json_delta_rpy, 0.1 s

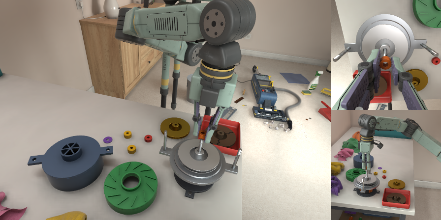R 736 162 172, 0 0 -100, -3 -100 0, 18. Base. Camera 1104 176 489, -77 -23 -59, -32 95 4

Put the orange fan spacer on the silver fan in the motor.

{"arm": {"position": {"x": 0.4, "y": 0.7, "z": -0.2}, "grip": 0.10}}
